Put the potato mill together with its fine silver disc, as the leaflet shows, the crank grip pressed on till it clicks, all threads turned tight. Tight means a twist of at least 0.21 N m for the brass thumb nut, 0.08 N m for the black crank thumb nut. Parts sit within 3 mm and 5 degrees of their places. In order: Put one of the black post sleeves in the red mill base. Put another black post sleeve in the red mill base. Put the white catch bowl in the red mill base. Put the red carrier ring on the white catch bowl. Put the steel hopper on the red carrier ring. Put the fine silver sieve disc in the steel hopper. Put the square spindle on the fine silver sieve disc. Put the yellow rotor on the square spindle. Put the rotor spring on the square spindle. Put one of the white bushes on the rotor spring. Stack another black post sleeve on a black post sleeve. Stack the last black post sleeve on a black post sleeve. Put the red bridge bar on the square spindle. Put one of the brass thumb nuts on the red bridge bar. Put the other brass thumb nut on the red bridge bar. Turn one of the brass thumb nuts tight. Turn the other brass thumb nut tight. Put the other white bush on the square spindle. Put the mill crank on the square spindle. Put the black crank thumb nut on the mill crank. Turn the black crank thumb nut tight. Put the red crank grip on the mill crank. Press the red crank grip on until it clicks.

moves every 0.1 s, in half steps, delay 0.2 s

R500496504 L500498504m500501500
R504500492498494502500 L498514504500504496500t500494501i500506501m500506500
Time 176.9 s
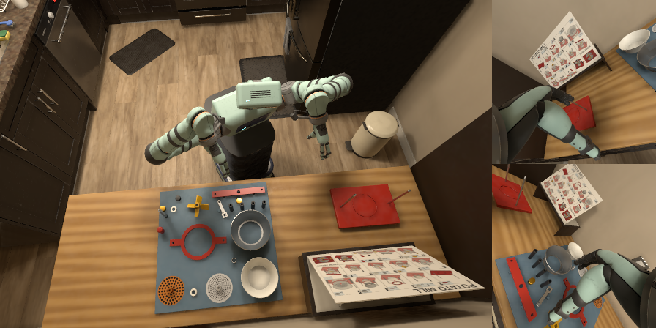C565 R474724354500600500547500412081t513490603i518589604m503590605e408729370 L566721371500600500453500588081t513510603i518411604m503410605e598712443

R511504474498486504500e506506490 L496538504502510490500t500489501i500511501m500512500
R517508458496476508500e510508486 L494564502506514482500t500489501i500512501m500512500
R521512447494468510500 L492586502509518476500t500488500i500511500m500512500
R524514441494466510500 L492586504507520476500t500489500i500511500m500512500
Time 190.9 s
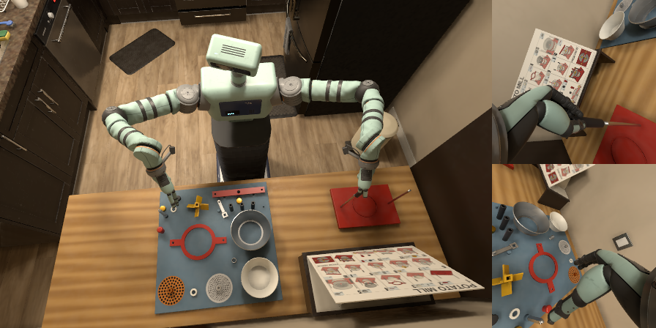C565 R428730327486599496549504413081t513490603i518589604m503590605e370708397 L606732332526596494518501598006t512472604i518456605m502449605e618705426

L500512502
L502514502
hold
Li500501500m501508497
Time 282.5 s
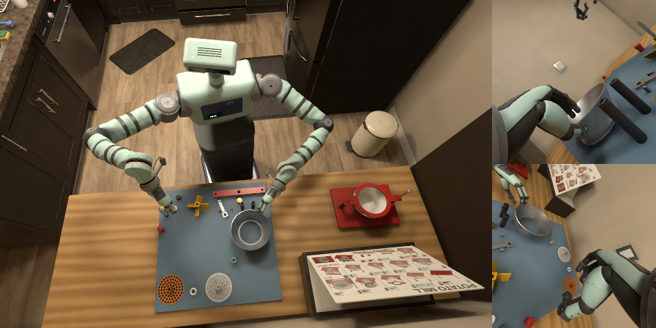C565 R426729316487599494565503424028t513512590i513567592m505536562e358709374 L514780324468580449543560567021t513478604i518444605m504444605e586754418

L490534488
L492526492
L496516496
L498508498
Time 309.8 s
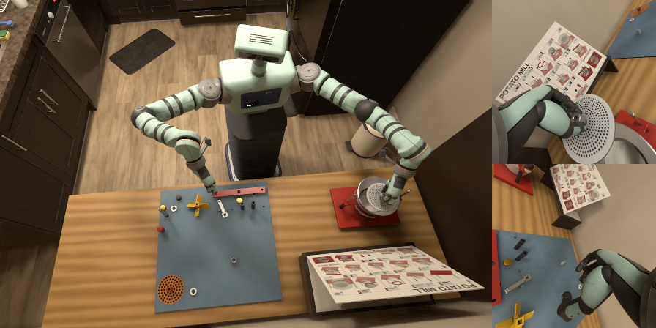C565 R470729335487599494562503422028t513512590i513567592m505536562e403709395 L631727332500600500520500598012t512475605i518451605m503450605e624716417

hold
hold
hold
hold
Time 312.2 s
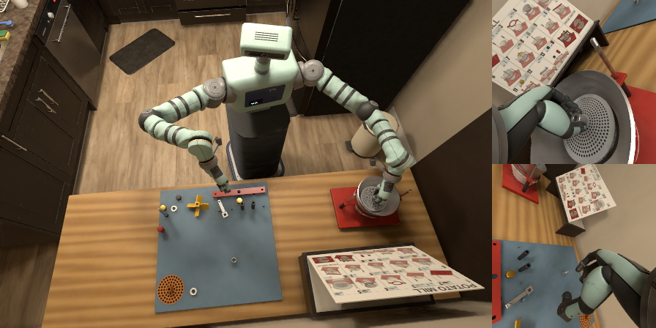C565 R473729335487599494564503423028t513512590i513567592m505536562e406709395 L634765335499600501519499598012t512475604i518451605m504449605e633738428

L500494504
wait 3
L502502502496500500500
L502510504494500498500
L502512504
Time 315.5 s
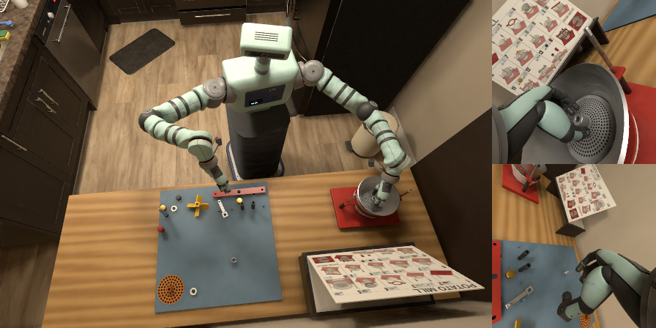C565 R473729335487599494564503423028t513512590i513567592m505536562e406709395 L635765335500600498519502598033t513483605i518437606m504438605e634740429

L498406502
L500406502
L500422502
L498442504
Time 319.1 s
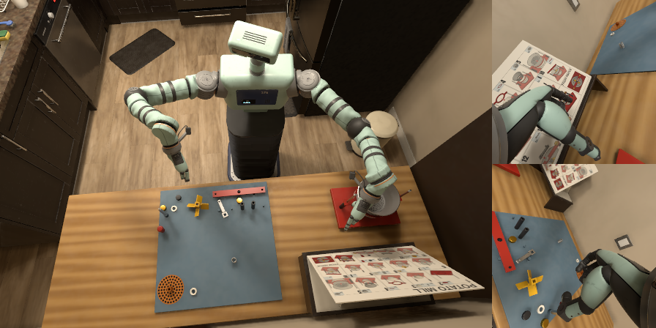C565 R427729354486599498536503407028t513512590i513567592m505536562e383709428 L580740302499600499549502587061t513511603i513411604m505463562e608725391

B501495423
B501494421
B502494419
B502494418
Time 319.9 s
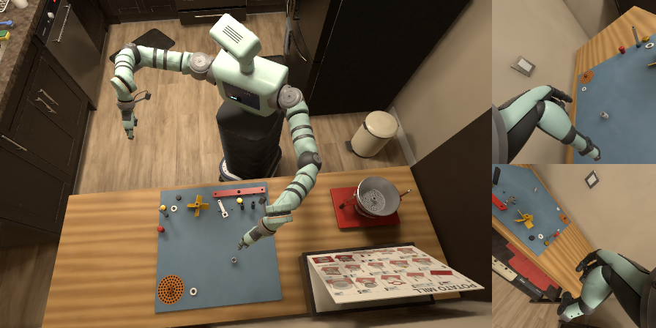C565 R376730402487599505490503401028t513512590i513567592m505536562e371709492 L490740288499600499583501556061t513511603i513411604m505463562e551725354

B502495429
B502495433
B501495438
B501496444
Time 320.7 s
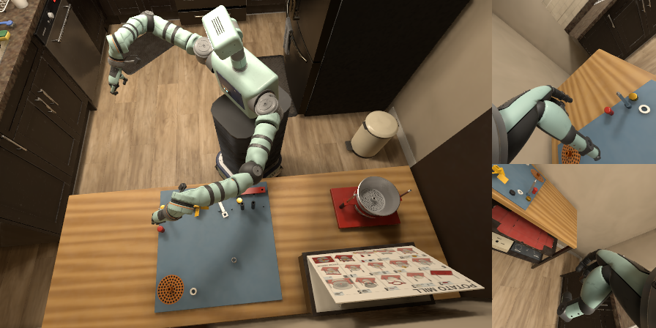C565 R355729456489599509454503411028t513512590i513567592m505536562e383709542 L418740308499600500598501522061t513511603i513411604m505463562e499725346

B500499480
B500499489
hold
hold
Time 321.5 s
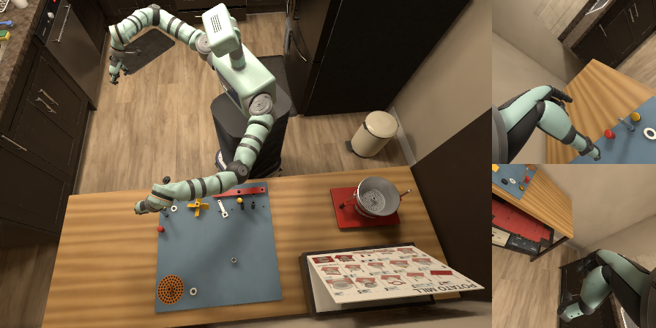C565 R353729466490599510449503414028t513512590i513567592m505536562e387709550 L407740314498600500599502515061t513511603i513411604m505463562e490725347

hold
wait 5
L500512510500502500500t500491501i499510501
L498530518500506500500t500485501i499515501
L497548526500508498500t500485501i500515501
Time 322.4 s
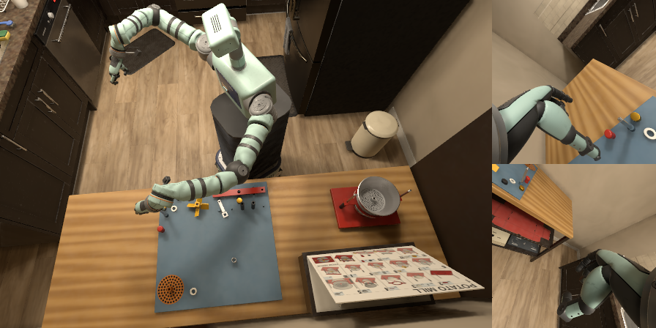C565 R353729466490599510449503414028t513512590i513567592m505536562e387709550 L407743315499600500599501514053t513506604i513417605m505463562e491726347

L495558532500510498500t500488500i500513500
L493562534500512498500t500488500i500513500
L493560532500510500500t500487500i500512500
L497548520502506500500t500489500
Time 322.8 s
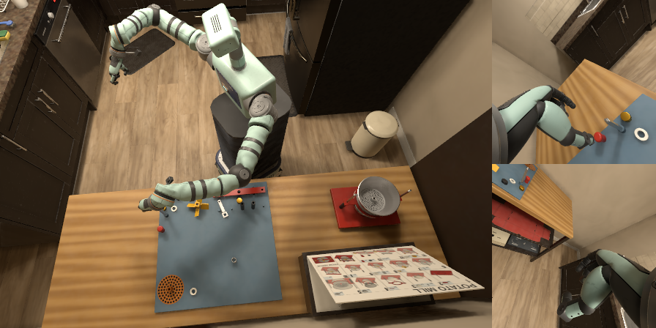C565 R353729466490599510449503414028t513512590i513567592m505536562e387709550 L405756321500600500600500506028t513490605i512434605m505463562e493734346

L502532508t500491500i500505500
L502516504t500498500i500504500
L502502502i500501500
Lt500497499i500505499
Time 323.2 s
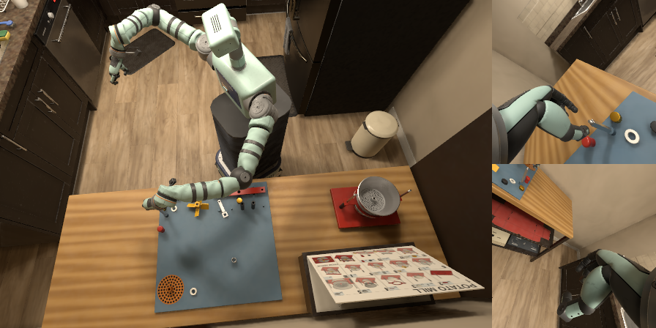C565 R353729466490599510449503414028t513512590i513567592m505536562e387709550 L405763323500600500600500505016t513481605i513441605m505464562e494739347

Lt500498500i500501500
L502500502t500497500i500503500
L504512504498502500500t501494499i501506499m500500498
L504526504t499500500i499500500m501500500
L504536502t500501500i500498500m500500501
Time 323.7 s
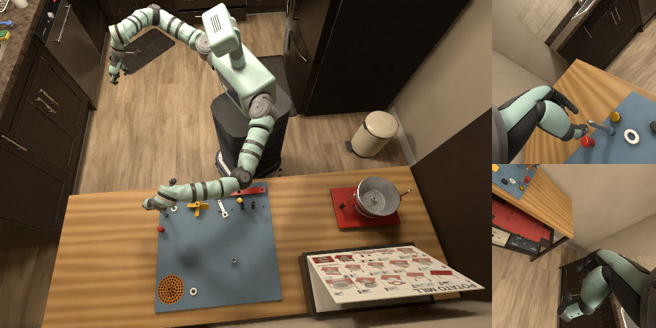C565 R353729466490599510449503414028t513512590i513567592m505536562e387709550 L405764323500600500600500504011t513478604i513444605m505464562e494740347

L502538502
L502532502
L502522502t500501500
L504510502
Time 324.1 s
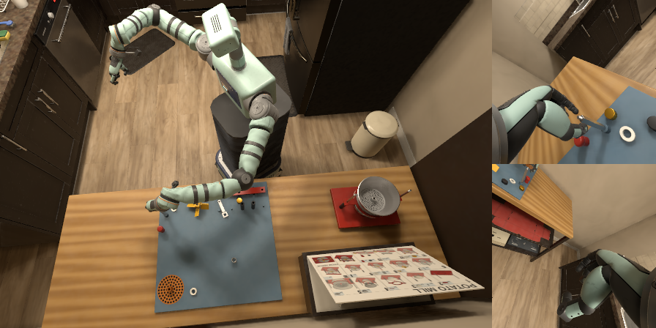C565 R353729466490599510449503414028t513512590i513567592m505536562e387709550 L405772324500600500600500504012t513478604i513443605m505464563e495744347

hold
hold
hold
Lt500495500i500503500
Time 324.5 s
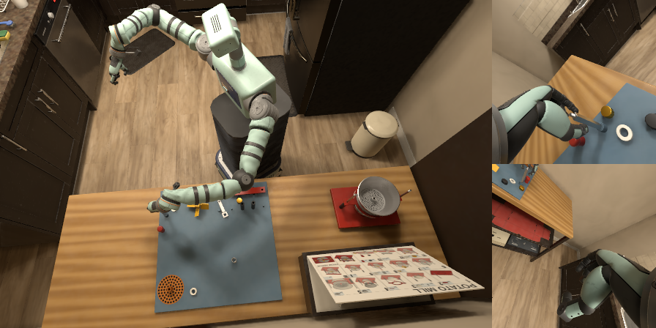C565 R353729466490599510449503414028t513512590i513567592m505536562e387709550 L405774324500600500600500504013t513479604i513442605m505464563e496745347

hold
Li500503500
Lt500496500i500504500
Lt500496500
Li500504500
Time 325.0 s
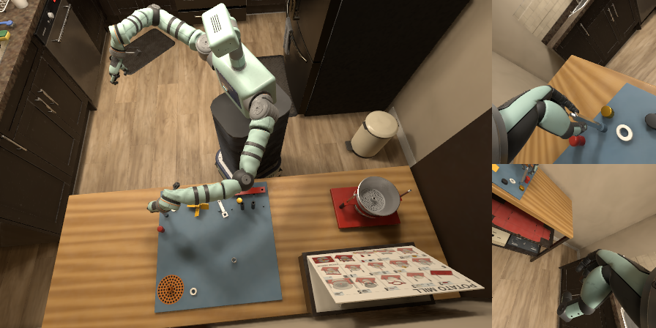C565 R353729466490599510449503414028t513512590i513567592m505536562e387709550 L405774324500600500600500504006t513473604i513446605m505464563e495745347

Lt500496500i500504500
Lt500496500i500504500
Lt500496500i500504500
Lt500498499i500502499
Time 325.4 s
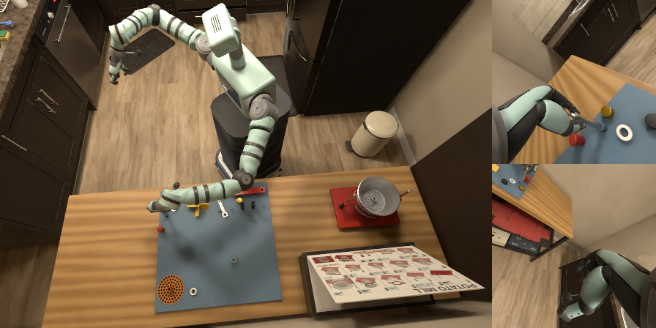C565 R353729466490599510449503414028t513512590i513567592m505536562e387709550 L405774324500600500600500504001t513470605i513450606m505464563e495745347

Lt500494498i501506498m500500498
Lt501491497i502509497m500500497
L502488500
L502470502t501491497i501509497m500500497
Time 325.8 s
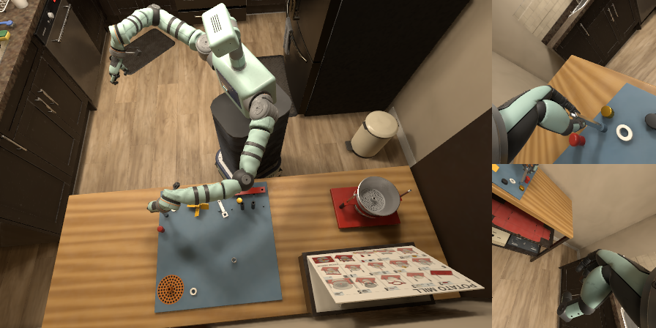C565 R353729466490599510449503414028t513512590i513567592m505536562e387709550 L405774324500600500600500504000t513469604i514451605m505463561e495745347

L502452502
L500440502500496500500m500500497
L498424504500490500500t501491497
L498410506500482500500
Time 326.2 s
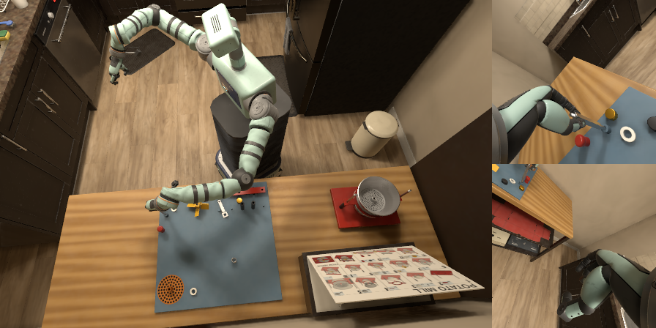C565 R353729466490599510449503414028t513512590i513567592m505536562e387709550 L405766324500600500600500505000t513469604i513451605m505463558e494740347

L496402508500476500500m500500497
L494398508500474500500
L494398508500474500500
L496400508500474500500m500500498
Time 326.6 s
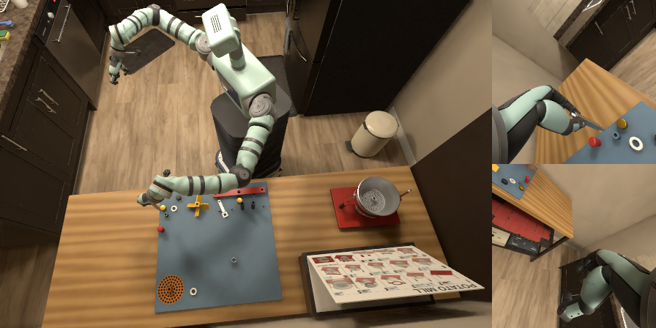C565 R353729466490599510449503414028t513512590i513567592m505536562e387709550 L403745325500600500598500521000t513469604i513451605m505463555e491729347

L496410508500476502500
L498428506500480500500
L500452504500488500500
L500478502
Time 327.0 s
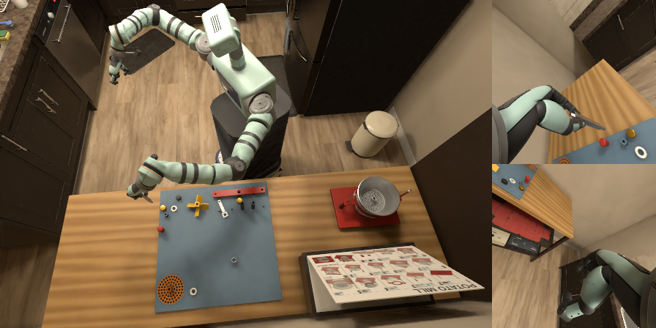C565 R353729466490599510449503414028t513512590i513567592m505536562e387709550 L402726326500600500592500539000t513469604i513451605m505463553e487717349

hold
hold
hold
B500500502
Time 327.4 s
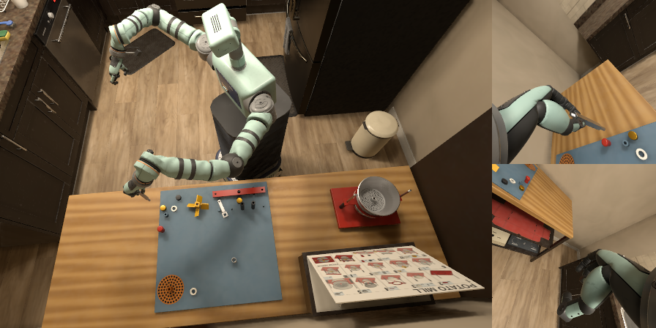C565 R353729466490599510449503414028t513512590i513567592m505536562e387709550 L401724326500600500592500540000t513469604i513451605m505463553e486716350

B500501507
B499502515
B498503524
B498505532
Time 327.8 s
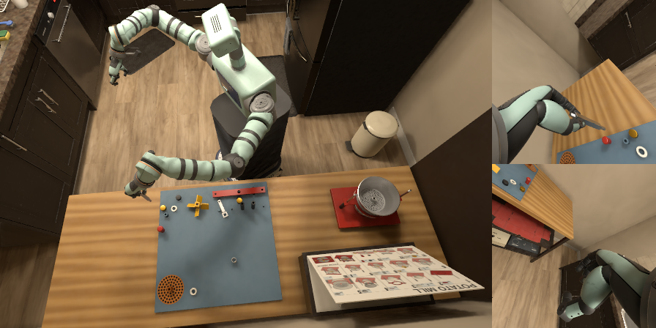C565 R354730461490599509452503413028t513512590i513567592m505536562e385709547 L407724323500600500590500543000t513469604i513451605m505463553e489716349

B498506539
B498506546
L504498500 B497507553
B496508559
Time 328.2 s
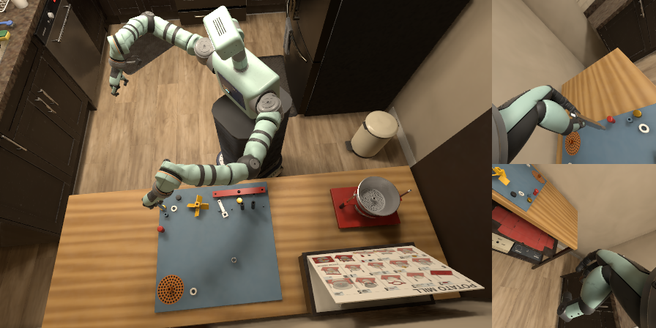C565 R359729444489599508461503408028t513512590i513567592m505536562e380709532 L426724312500600500585500553000t513469604i513451605m505463553e506716348

B496509564
B496510569
B495510573
B495510576
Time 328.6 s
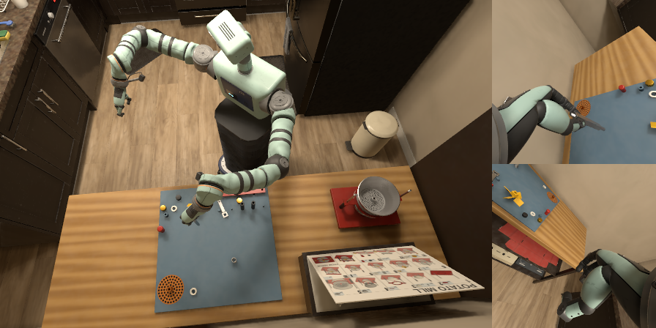C565 R371729415487599506480503402028t513512590i513567592m505536562e375709505 L463724299500600500573500568000t513469604i513451605m505463553e535716349

B495511578
B495511581
B495511581
B495511581
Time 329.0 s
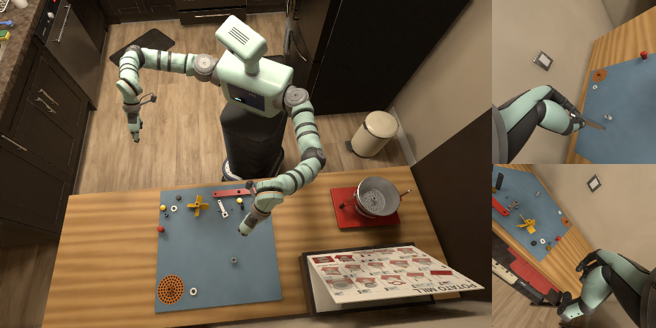C565 R394730384486599503504503400028t513512590i513567592m505536562e377709472 L512724293500600500555500584000t513469604i513451605m505463553e569716359

B495511580
B495511579
B495510576
B496510572
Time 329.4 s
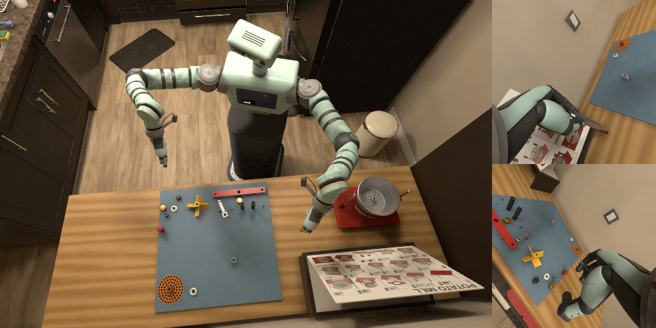C565 R430729356486599499531503405028t513512590i513567592m505536562e386709439 L567724301500600500530500596000t513469604i513451605m505463553e601716377

B496509568
B496509563
B496508558
B497507552
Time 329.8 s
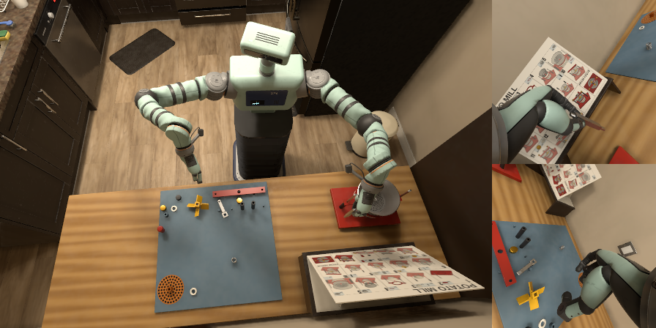C565 R456729343486599496548503412028t513512590i513567592m505536562e401709414 L602724314500600500512500599000t513469604i513451605m505463553e624716399

B498506545
B498505538
B498504531
B499503523
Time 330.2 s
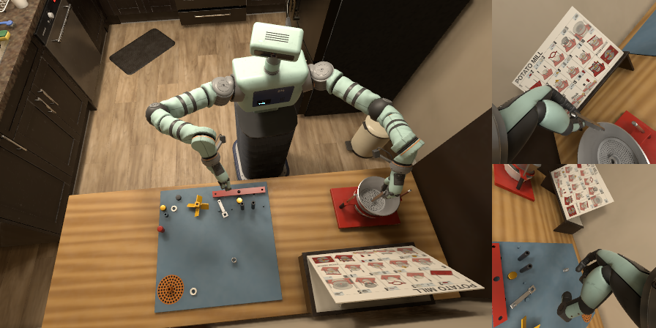C565 R481729336487599494561503421028t513512590i513567592m505536562e414709399 L629724330500600500496500600000t513469604i513451605m505463553e636716416

B499502514
B499501507
hold
hold
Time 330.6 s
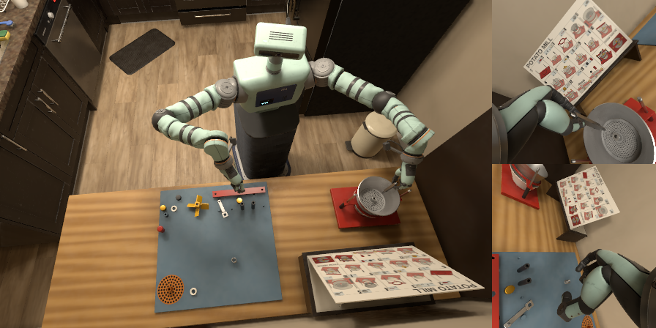C565 R487729335487599494564503423028t513512590i513567592m505536562e418709394 L635724335500600500492500600000t513469604i513451605m505463553e640716422

hold
hold
hold
hold
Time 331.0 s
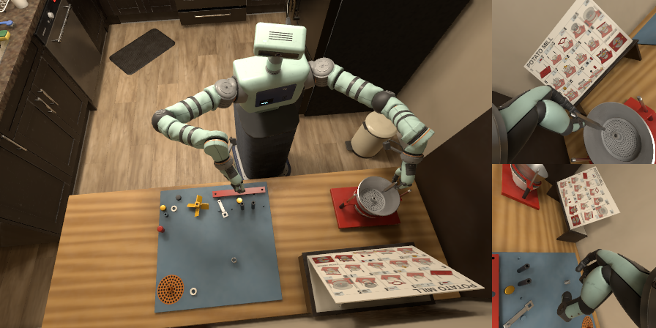C565 R486730335487599494564503423028t513512590i513567592m505536562e418709394 L634724335500600500492500600000t513469604i513451605m505463553e640716422

L504512506
L506530506
L504552504500498500500
L504568502
L502560502
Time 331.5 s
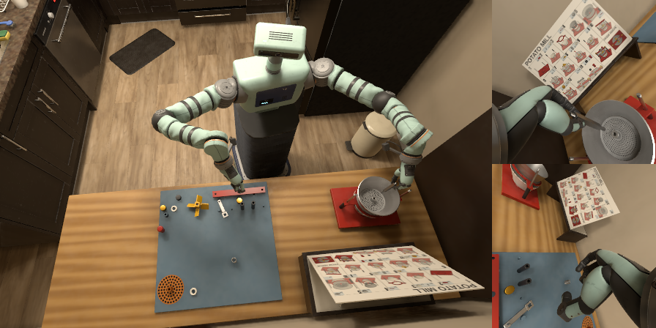C565 R486729335487599494564503423028t513512590i513567592m505536562e418709394 L635729335500600500492500600000t513469604i513451605m505463553e642720424

L500544502
L498522502
L498504504
hold
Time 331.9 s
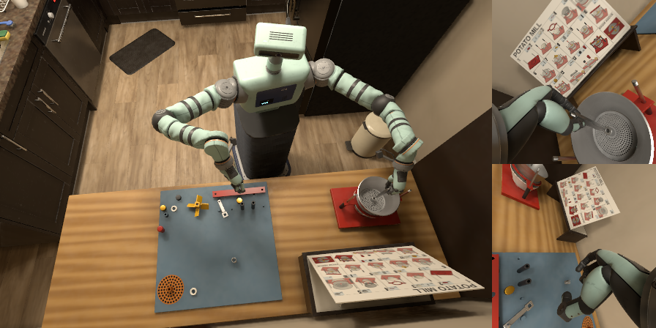C565 R486729335487599494564503423028t513512590i513567592m505536562e418709394 L636742335500600500491500600000t513469604i513451605m505463553e644726426

hold
L500498502500502500500
L502502502498504500500
L502504504498504500500
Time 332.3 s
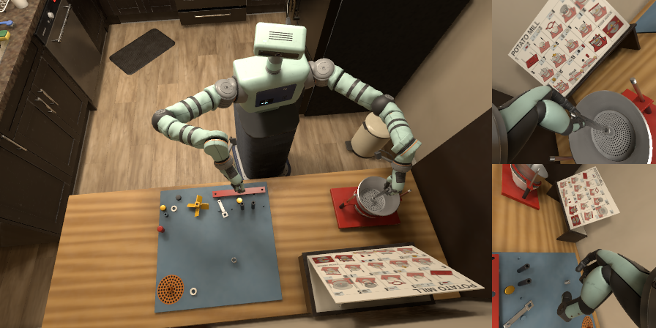C565 R486729335487599494564503423028t513512590i513567592m505536562e418709394 L635742335500600500492500600000t513469604i513451605m505463553e644726426

L500504504500504500500
L500500504500504500500
hold
hold
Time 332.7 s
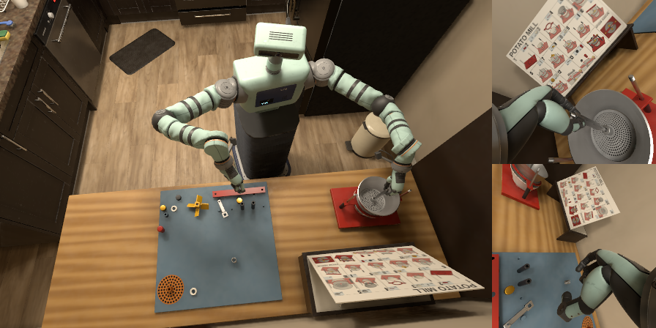C565 R486729335487599494564503423028t513512590i513567592m505536562e418709394 L636744335500600500495500600000t513469604i513451605m505463553e644727426

hold
L498500502
L496506502
L496508504500502500500
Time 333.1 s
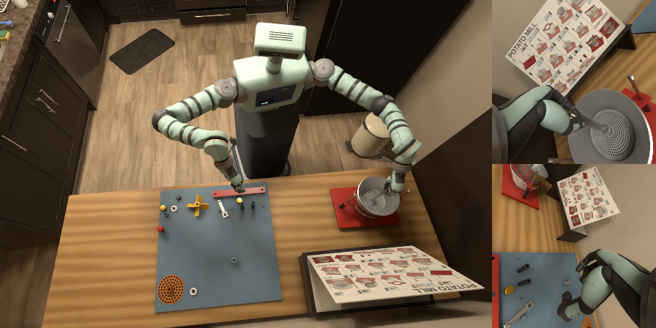C565 R486729335487599494564503423028t513512590i513567592m505536562e418709394 L636744335500600500495500600000t513469604i513451605m505463553e644727426

L498506504
hold
hold
hold
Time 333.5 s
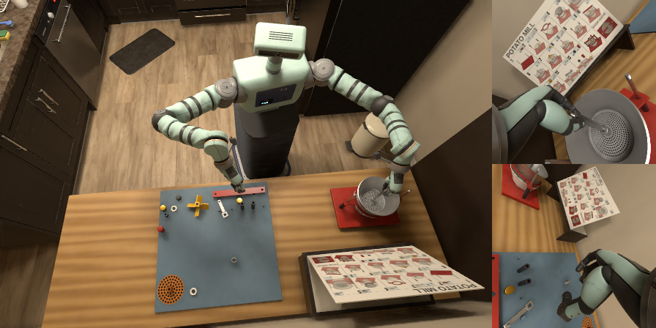C565 R486729335487599494564503423028t513512590i513567592m505536562e418709394 L635745335500600500496500600000t513469604i513451605m505463553e645728426

L502494502
L502486502
L502486502
hold
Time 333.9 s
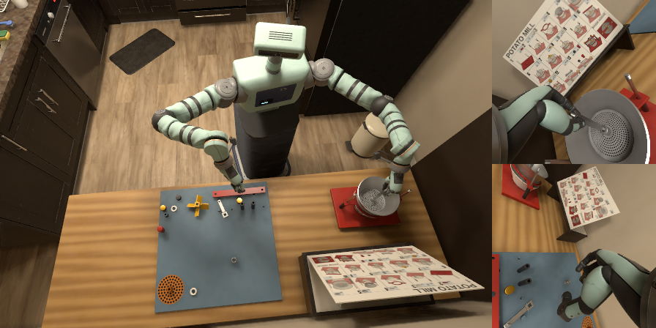C565 R486730335487599494564503423028t513512590i513567592m505536562e418709394 L635745335500600500496500600000t513469604i513451605m505463553e644728426

L498494504
hold
hold
L500502502
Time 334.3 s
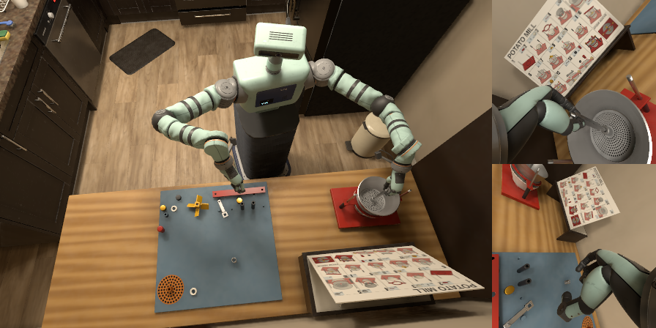C565 R486729335487599494564503423028t513512590i513567592m505536562e418709394 L635743335500600500496500600000t513469604i513451605m505463553e644727426

L502506502
L500508502
L500506504
hold
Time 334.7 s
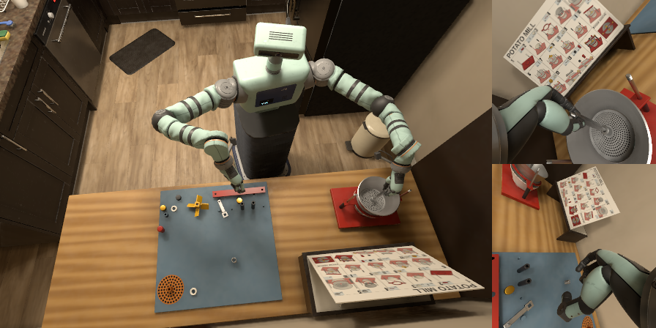C565 R486729335487599494564503423028t513512590i513567592m505536562e418709394 L635745335500600500496500600000t513469604i513451605m505463553e644728426

hold
hold
L500508504
L500518506
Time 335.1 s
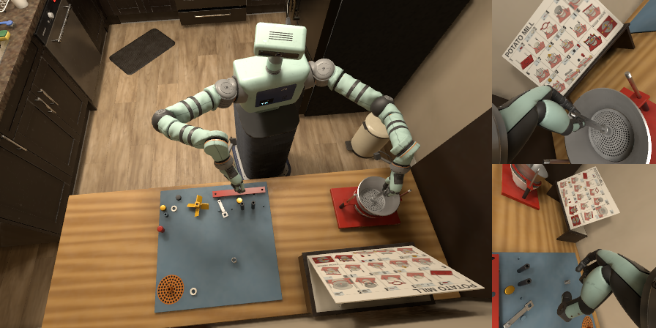C565 R486729335487599494564503423028t513512590i513567592m505536562e418709394 L635746335500600500496500600000t513469604i513451605m505463553e645728426

L500518506
L500512504
hold
hold
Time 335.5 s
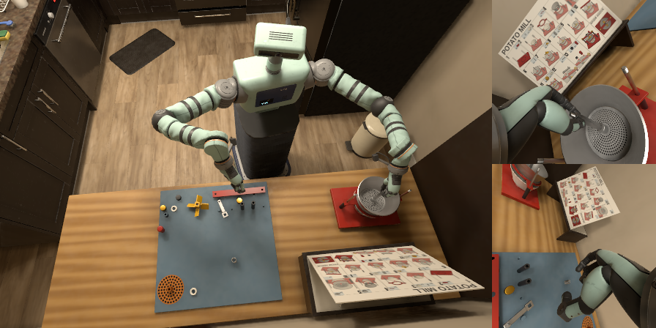C565 R486729335487599494564503423028t513512590i513567592m505536562e418709394 L636750335500600500496500600000t513469604i513451605m505463553e645731428

hold
L500498504t501496499i501504499
Lt500499500i500501500
Lt500501500i500499500
Lt500502500i500498500
